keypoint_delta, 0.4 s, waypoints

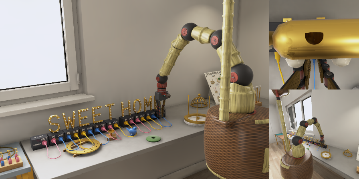R 177 626 1865, -3 100 4, 84 0 55, 17. Base. Camera 671, -1 22 97, 100 3 0

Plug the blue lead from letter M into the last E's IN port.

R505500490499499501499499501 B500500500
